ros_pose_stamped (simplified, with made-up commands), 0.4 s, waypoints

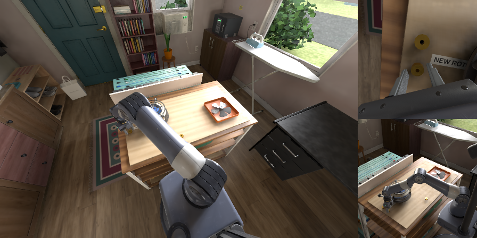R 596 288 38, 0 0 -100, 47 -88 0, 44. Base. Head -22 52. Camera 12 127 796, 57 -23 -79, -37 -93 0
pose: {position: {x: 0.5956, y: 0.2880, z: 0.0378}, orientation: {x: 0.970, y: 0.244, z: 0.001, w: 0.001}}
gripper: {position: 0.0445}
base: {forward: 0.0000, left: 0.0000, turn_left: 0.000}
head: {pan: -0.383, tilt: 0.907}

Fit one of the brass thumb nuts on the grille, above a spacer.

pose: {position: {x: 0.5954, y: 0.2883, z: 0.0291}, orientation: {x: 0.970, y: 0.244, z: 0.002, w: 0.001}}
head: {pan: -0.380, tilt: 0.904}
